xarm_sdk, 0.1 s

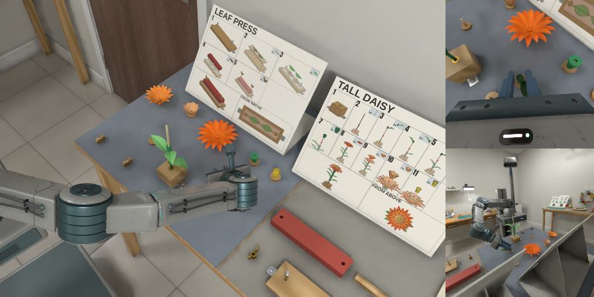R 625 -275 840, 31 70 -65, 91 -40 0, 20. Camera 174 -798 1793, 41 47 -78, 76 -65 0
arm.set_servo_cartesian([625.3, -274.7, 839.5, -179.9, -49.6, 66.1])
arm.set_gripper_position(158)

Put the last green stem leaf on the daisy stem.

arm.set_servo_cartesian([627.1, -269.7, 834.4, -179.9, -49.6, 66.0])
